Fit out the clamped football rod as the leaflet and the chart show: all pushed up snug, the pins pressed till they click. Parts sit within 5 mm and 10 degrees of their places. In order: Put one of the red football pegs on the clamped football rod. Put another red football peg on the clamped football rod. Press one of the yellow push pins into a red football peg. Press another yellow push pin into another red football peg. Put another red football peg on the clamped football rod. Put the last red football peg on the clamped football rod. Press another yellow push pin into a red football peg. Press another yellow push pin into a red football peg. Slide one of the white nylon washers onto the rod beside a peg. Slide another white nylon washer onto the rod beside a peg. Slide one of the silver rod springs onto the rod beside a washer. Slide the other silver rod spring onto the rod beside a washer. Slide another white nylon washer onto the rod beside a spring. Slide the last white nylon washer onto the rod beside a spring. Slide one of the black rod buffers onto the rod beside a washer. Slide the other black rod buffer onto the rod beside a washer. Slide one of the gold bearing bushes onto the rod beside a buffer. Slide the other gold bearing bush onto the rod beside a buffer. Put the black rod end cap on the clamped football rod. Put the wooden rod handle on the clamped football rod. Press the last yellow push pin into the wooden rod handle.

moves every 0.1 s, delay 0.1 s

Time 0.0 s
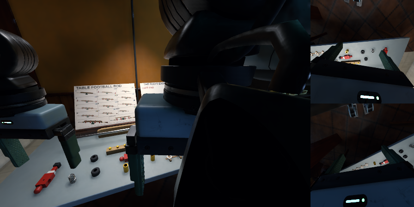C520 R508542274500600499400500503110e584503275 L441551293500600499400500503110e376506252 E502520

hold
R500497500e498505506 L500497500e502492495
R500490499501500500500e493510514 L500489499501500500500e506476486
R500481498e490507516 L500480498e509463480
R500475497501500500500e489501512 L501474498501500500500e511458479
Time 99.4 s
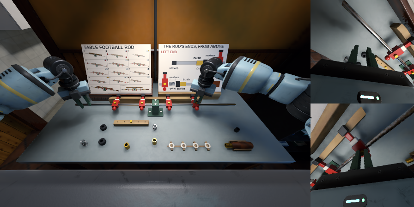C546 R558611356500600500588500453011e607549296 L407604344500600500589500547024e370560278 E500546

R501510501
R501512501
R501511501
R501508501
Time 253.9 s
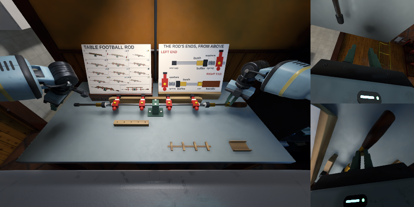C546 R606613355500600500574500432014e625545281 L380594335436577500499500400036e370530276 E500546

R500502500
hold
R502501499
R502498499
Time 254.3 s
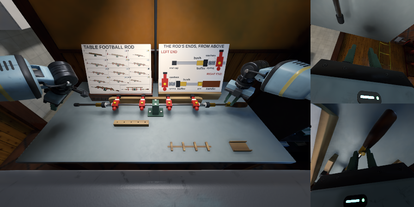C546 R606613355500600501574501433024e625545280 L380594335436577500499500400036e370530276 E500546

R501493498
R500484492
R501479484
R502478474e516488478
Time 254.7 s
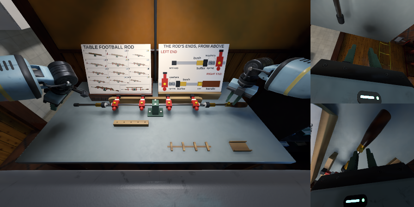C546 R607607352500600501574501433024e628543276 L380594335436577500499500400036e370530276 E500546

R503479466
R503480464
R503482467499500501512
R502487476
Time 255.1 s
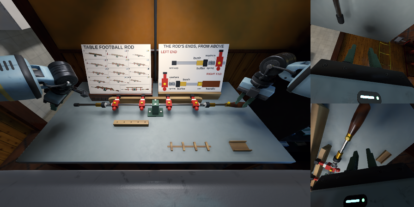C546 R608598337500600501574501433024e636540264 L380594336436577500499500400036e370530276 E500546

R501492485
R500497493499500500500
hold
hold
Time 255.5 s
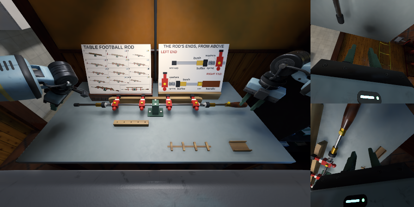C546 R608595333500600501574500432036e637540260 L380594336436577500500500400036e370530276 E500546

hold
hold
hold
hold
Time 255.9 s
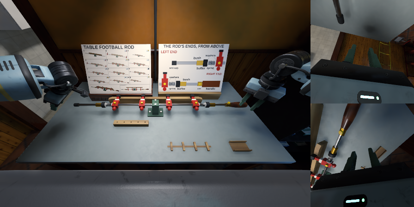C546 R608595333500600500574500432036e637540260 L380594336436577500499500400036e370530276 E500546

hold
hold
hold
hold
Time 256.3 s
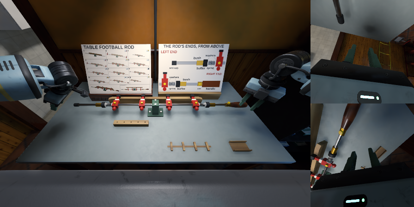C546 R608596333500600500574500432036e637540260 L380594336436577500499500400036e370530276 E500546

done
